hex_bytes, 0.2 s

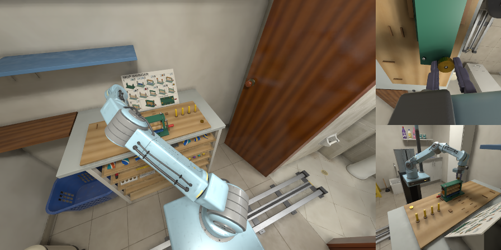R -352 534 542, 1 100 0, 64 0 -76, 27. Base. Camera 1545, 0 72 70, 100 0 0

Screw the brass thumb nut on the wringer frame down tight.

8167FE7FE80C7F696DC07800800800
